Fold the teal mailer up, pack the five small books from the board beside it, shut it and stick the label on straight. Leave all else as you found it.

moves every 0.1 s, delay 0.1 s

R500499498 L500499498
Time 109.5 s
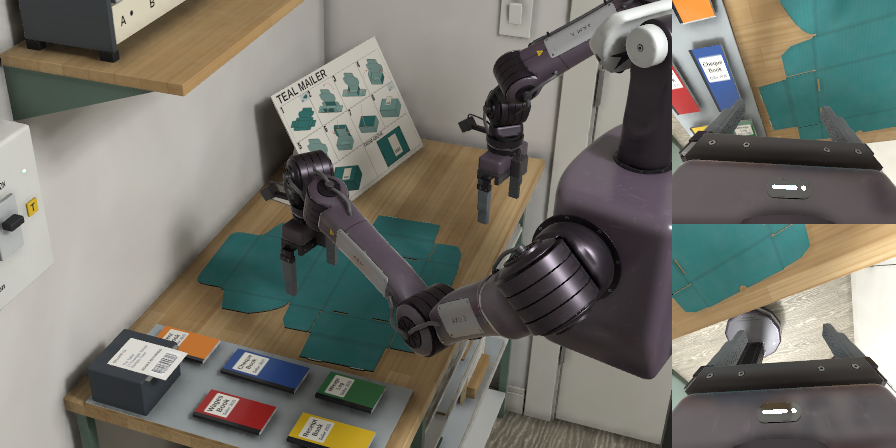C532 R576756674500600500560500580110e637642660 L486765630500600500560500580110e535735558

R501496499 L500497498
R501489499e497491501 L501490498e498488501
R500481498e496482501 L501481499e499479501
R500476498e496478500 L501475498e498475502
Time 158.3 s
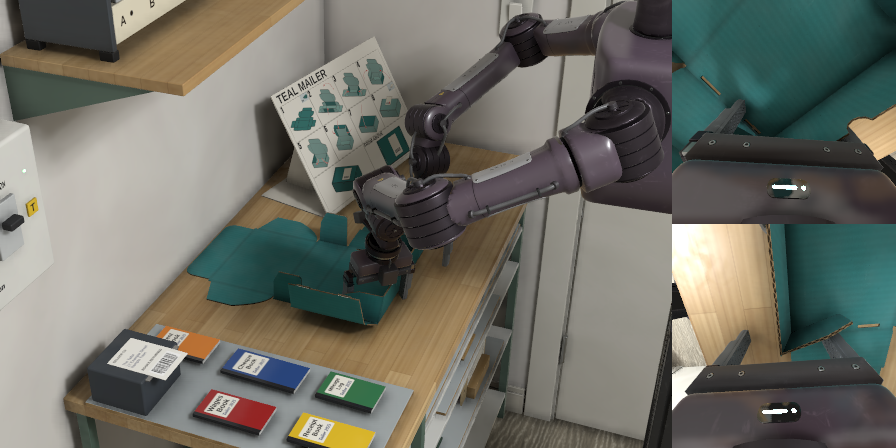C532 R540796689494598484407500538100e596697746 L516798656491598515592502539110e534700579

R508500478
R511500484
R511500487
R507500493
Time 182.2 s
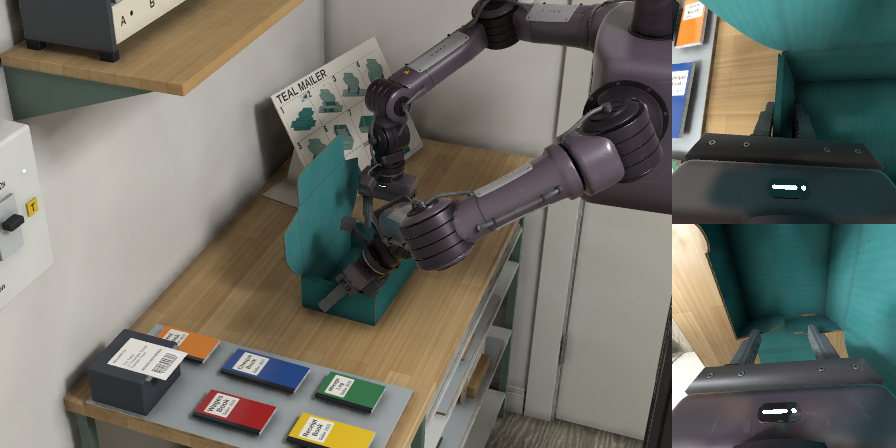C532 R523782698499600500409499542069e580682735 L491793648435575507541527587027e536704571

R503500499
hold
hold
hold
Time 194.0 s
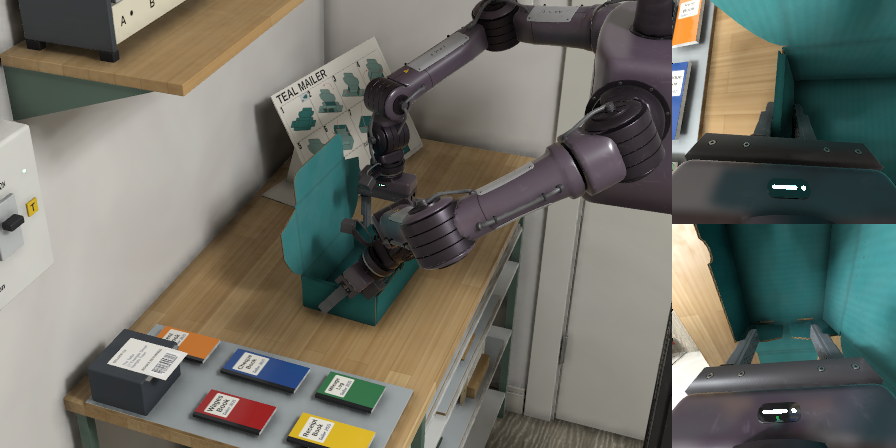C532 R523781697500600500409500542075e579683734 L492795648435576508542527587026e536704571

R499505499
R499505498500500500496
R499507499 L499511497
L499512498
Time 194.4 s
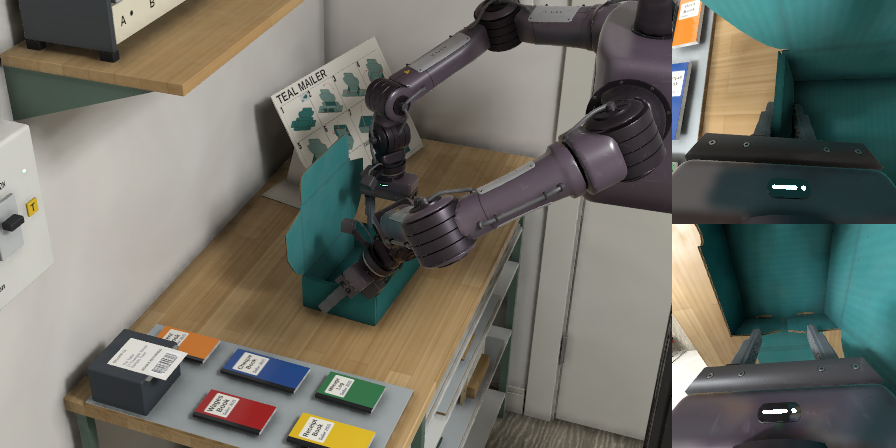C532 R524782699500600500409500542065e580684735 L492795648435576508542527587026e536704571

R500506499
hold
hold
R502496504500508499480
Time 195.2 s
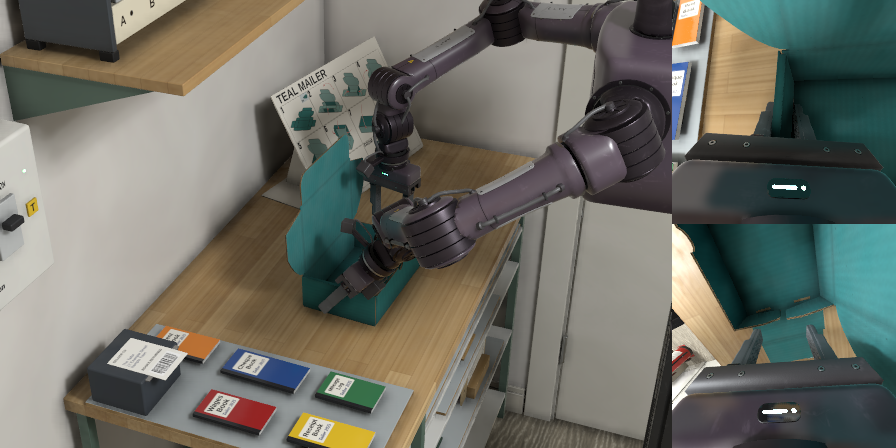C532 R525778702501600500419500559064e583683739 L492795648435576508542527587026e536704571

R505500512500519500500
R506502512500519500500
R506502512500518500500
R506502512500518500500
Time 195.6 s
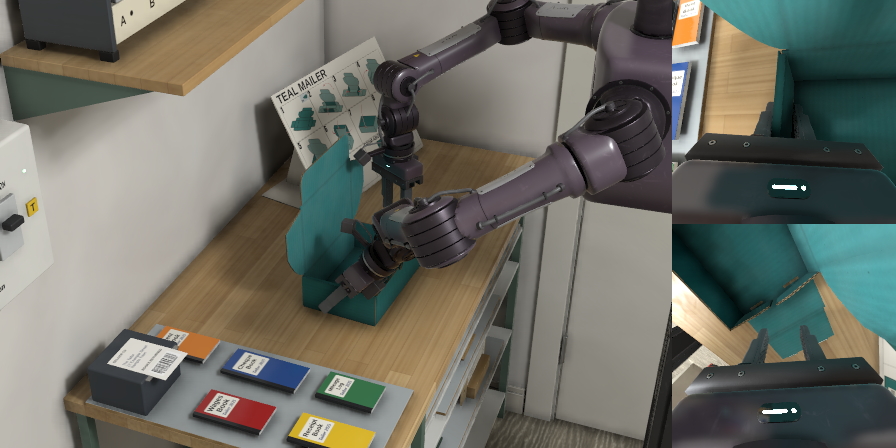C532 R529777709500600500442500582045e587684743 L492795648435576508542527587026e536704571

R506502512500519500500e508501507
R506502512500519499500e507500506
R505502512500519499500e508501506
R505502512500519500500
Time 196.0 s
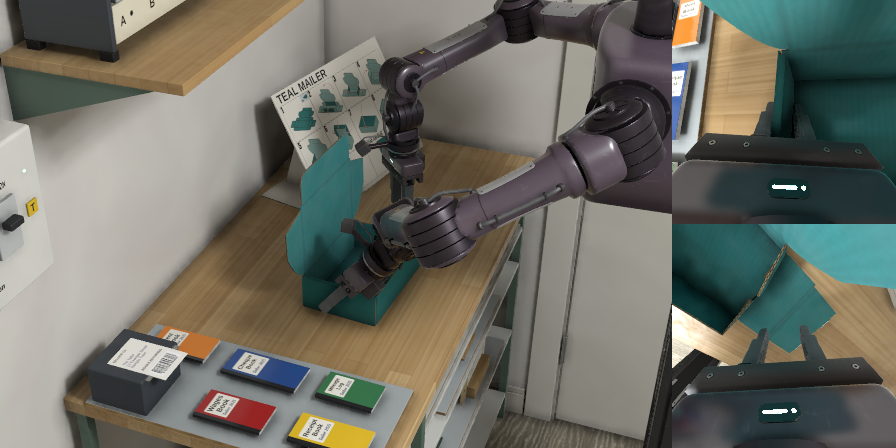C532 R532778714501600500468501595045e591685746 L492795648435576508542527587026e536704571

R506502511500518500500
R506503511500518500500
R506505511500519501525
R505508511499519501500
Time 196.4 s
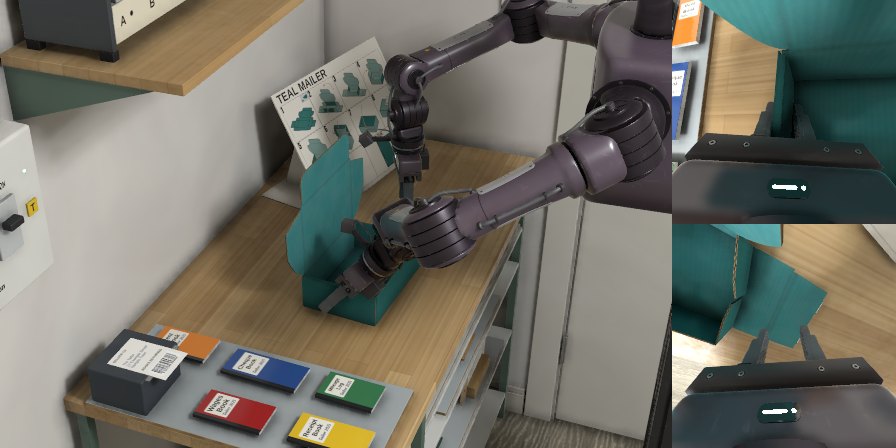C532 R534779720500600499496501600045e595686749 L492795648435576508542527587026e536704571

R504511511499518502500
R504517509499518503500
R504521507498518504500
R504523507498518505500
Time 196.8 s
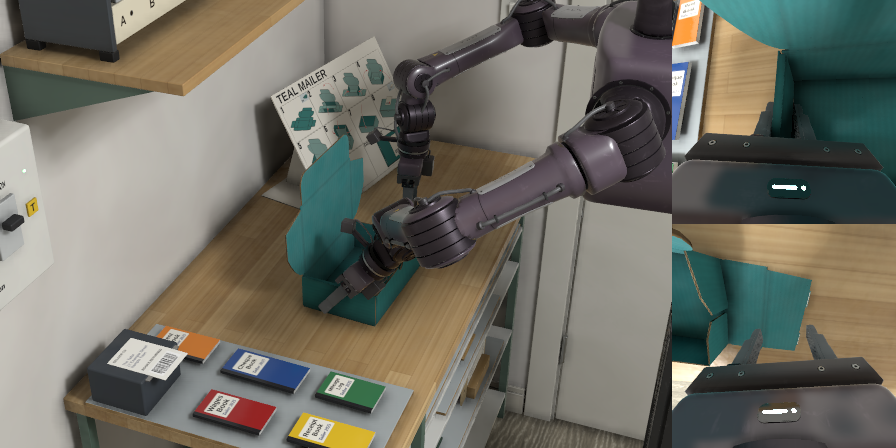C532 R537785724496600498524503597070e601689752 L492795648435576508542527587026e536704571

R503523507499517505500
R501521504500510504500
R499518499500503502500e499505498
R499513498
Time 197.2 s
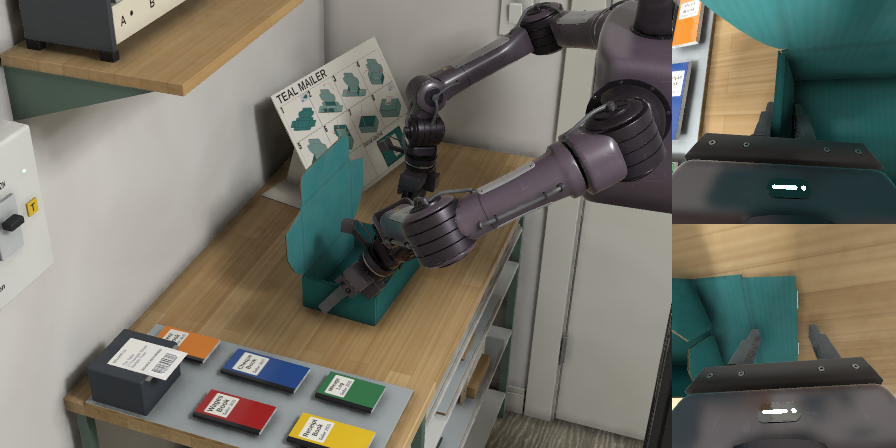C532 R538795727490599498542506590070e607694754 L492795648435576508542527587026e536704571

R498508498
R499507497
R498505495
R496505491
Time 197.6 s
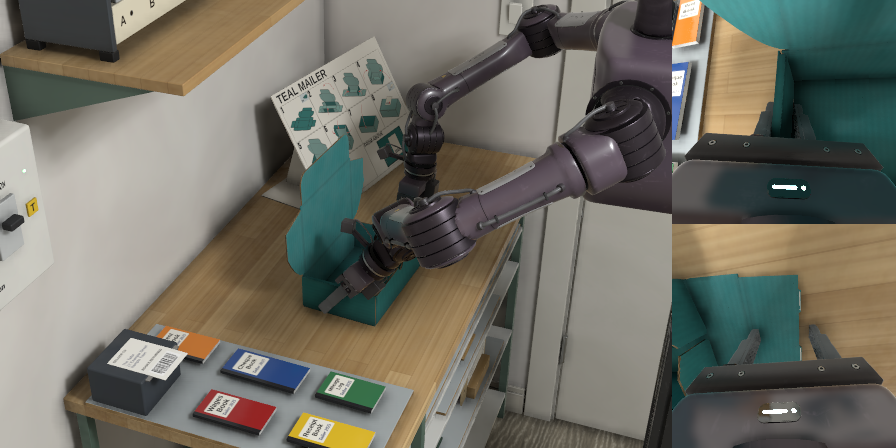C532 R537798726489599498543506590070e605695753 L492795648435576508542527587026e536704571

R494504487
R493503485
R494502486
R495500489
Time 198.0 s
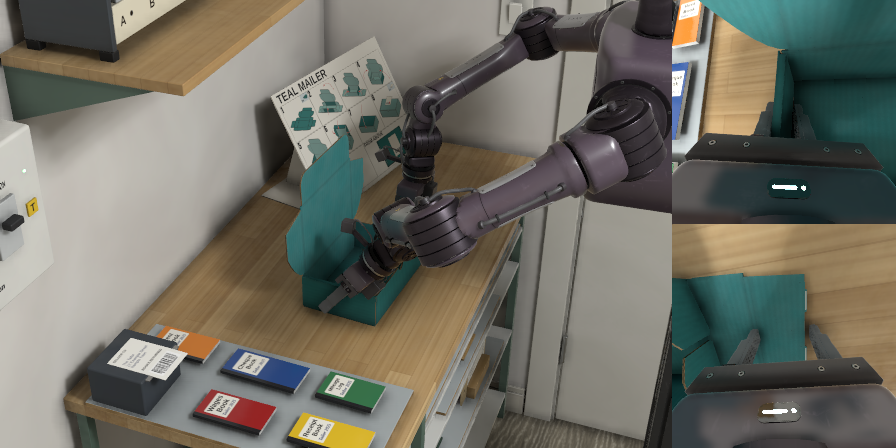C532 R536798724490600500543504590071e603696751 L492795649435576508542527586026e536704571

R496498491
R496495492
R496492491
R496490491
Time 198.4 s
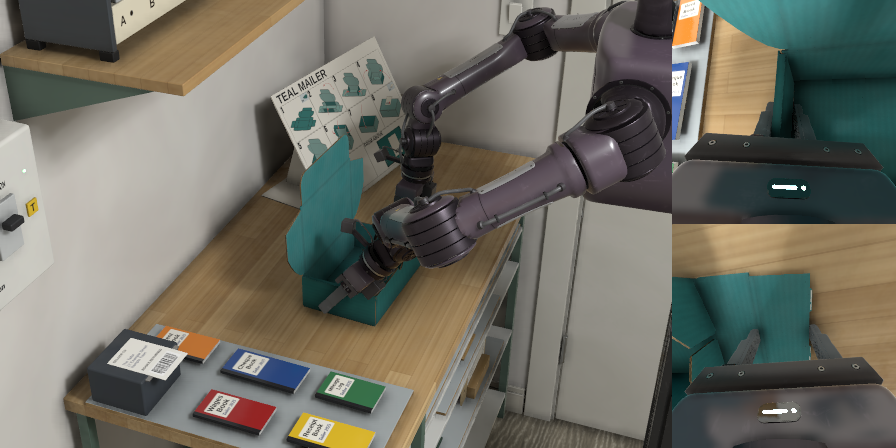C532 R536797723490600499543505590072e603696751 L492795648435576508542527586026e536704571

R496489492
R495487490
R495486488
R495491490
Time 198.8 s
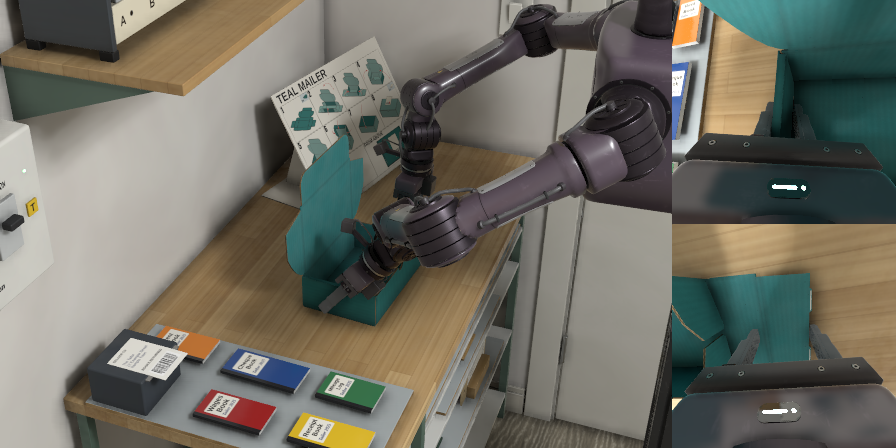C532 R535793722490600499543505590072e603694751 L492795648435576508542527586026e536704571

hold
hold
R494495491497500501486
R492490488496500501473
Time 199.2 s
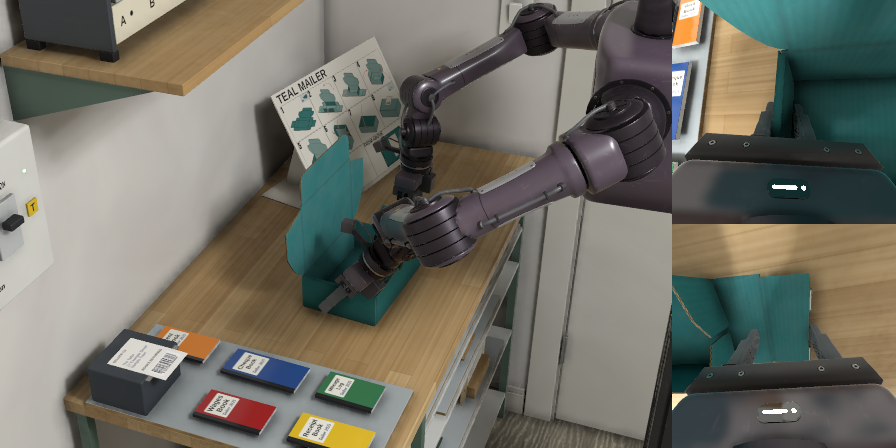C532 R535791722490600499543505590072e602694752 L492795648435576508542527587026e536704571

R490489484496499502500
R490492481496499502500
R489502478
R491512482
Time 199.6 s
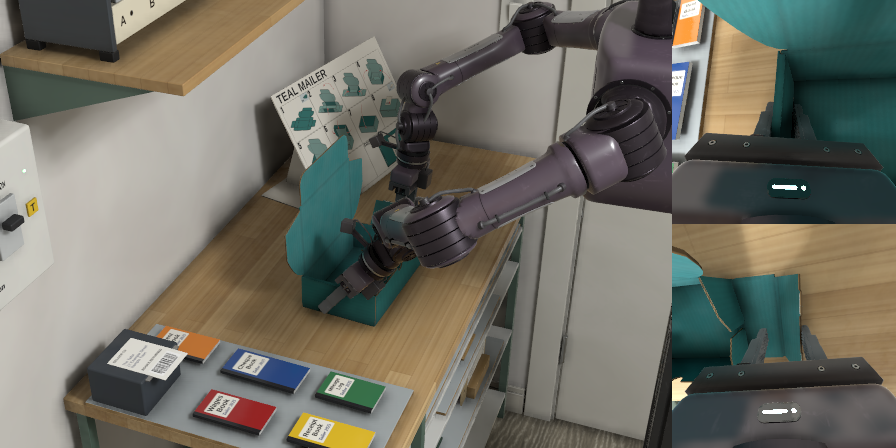C532 R532787717489599496543509590045e601693751 L492795648435576508542527587026e536704571

R495520489e492507492
R498524494
R498520496
R498512493
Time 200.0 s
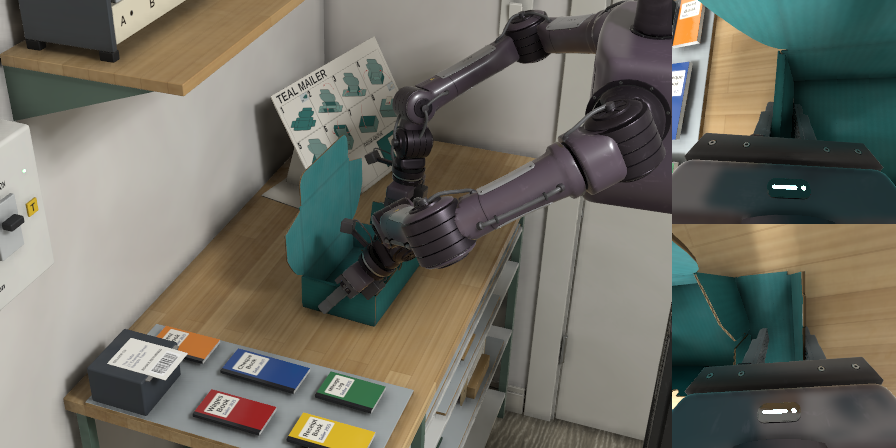C532 R530796713488599495543510590045e598696748 L492795648435576508542527587026e536704571

R497499493
R497490494
R496483494
R494479490500500500507
